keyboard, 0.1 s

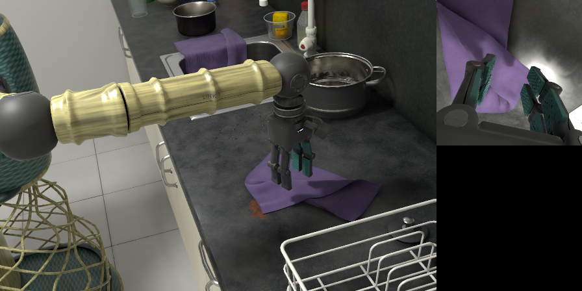R 89 696 944, 1 100 1, -77 1 -64, 50. Camera 1677, -5 54 84, 100 10 0

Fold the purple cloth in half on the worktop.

> a18 f4 s1 q3
